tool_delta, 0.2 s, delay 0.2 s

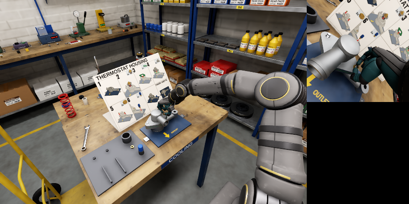R 24 527 611, 0 100 0, -70 0 71, 4, tips 15 27 91, 15 51 92, 5 36 63. Base. Camera 583, -4 59 81, 100 6 0

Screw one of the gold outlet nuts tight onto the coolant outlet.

R500500501500500519496t501509494i502489494m500500498 B500500500
